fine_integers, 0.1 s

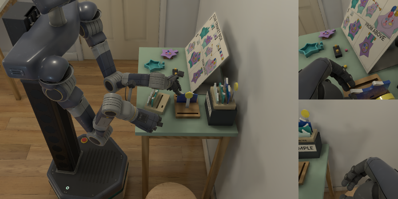R 440 -197 192, 13 52 -84, 96 -27 -2, 13, tips 15 33 125, 23 61 125, 7 61 125, -10 40 66, -22 39 60. L 537 96 92, 50 6 -86, 13 -99 0, 13, tips 15 -33 124, 24 -61 126, 6 -61 125, -10 -40 66, -22 -39 59. Base. Camera 513 -965 1103, -8 70 -71, 99 13 1
44046,-19693,19177,-21680,-16358,-6140,1328,1477,3254,12484,2332,6110,12539,663,6055,12530,-980,4043,6586,-2156,3884,5963,53745,9586,9235,-29973,-1957,-8081,1276,1512,-3295,12428,2354,-6052,12564,609,-6091,12547,-1006,-4004,6607,-2169,-3943,5920,0,0,0

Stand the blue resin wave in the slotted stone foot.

44053,-19693,19171,-21689,-16362,-6129,1338,1475,3265,12484,2324,6141,12589,665,6054,12531,-985,3960,6507,-2138,3886,5975,54427,9687,7974,-29970,-1953,-8064,1303,1474,-3236,12447,2350,-6044,12581,605,-6052,12566,-1013,-4018,6624,-2132,-3899,5920,3,0,0
